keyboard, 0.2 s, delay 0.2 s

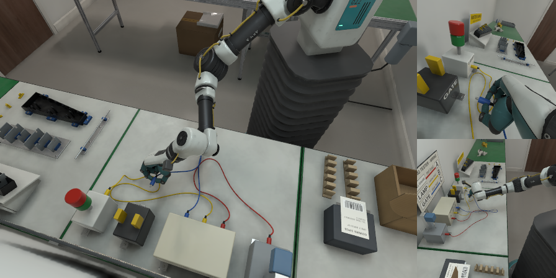R -184 714 305, -16 91 -39, -93 0 37, 3, tips 19 34 106, 18 58 108, 6 45 65, -10 42 58, -21 41 52. Base. Camera 1587, 0 83 56, 100 0 0

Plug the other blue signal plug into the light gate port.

> x3 B -4 -10 0.7
